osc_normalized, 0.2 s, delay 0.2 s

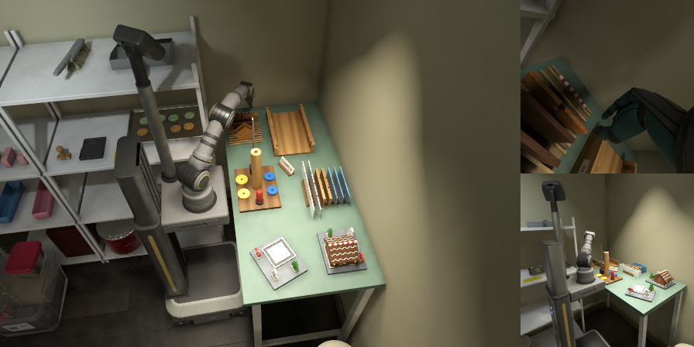R 368 525 984, 22 -2 -98, 7 100 0, 7, tips 13 25 104, 13 53 105, 5 36 62. Base. Camera 176 -985 2243, 10 64 -77, 99 -17 -1

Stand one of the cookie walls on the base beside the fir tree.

[-0.005, -0.002, -0.052, 0.000, 0.000, 0.000, 0.83, 0.000, 0.000, 0.000, 0.000, 0.000, 0.000, 0.000, 0.000, 0.000, 0.000, 0.000, 0.000]
